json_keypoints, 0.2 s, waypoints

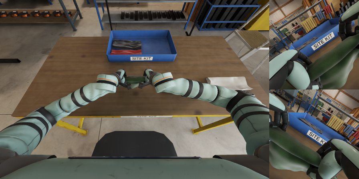R 450 -53 83, 16 28 -95, 99 -1 16, 0, tips 14 32 90, 15 48 91, 5 38 53. L 449 50 83, 18 -27 -95, -98 -2 -18, 3, tips 12 -27 92, 15 -48 91, 6 -38 50. Base. Head 0 55. Camera 99 0 559, 52 0 -86, 0 -100 0
{"right": {"points": [431.0, -86.2, 196.9, 440.3, -53.0, 81.5, 460.0, -53.2, 84.8], "thumb": [13.9, 31.9, 89.6], "index": [15.4, 47.8, 91.4], "middle": [5.5, 38.4, 53.4]}, "left": {"points": [427.2, 82.4, 196.7, 437.3, 50.0, 81.0, 460.3, 50.3, 85.3], "thumb": [12.4, -27.2, 92.5], "index": [15.4, -47.9, 91.1], "middle": [5.7, -38.5, 50.2]}, "base": [0.0, 0.0, 0.000], "head": [0.000, 0.959]}

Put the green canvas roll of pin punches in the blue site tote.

{"right": {"points": [453.6, -83.8, 225.8, 465.1, -50.8, 110.6, 484.8, -51.1, 114.2], "thumb": [17.0, 46.5, 81.5], "index": [18.2, 35.0, 83.0], "middle": [5.5, 37.5, 54.0]}, "left": {"points": [450.4, 83.6, 226.9, 463.6, 51.7, 111.5, 483.7, 52.0, 115.6], "thumb": [16.9, -46.8, 80.3], "index": [18.4, -36.0, 83.0], "middle": [5.6, -37.9, 52.5]}, "base": [-0.7, -0.7, 0.000]}
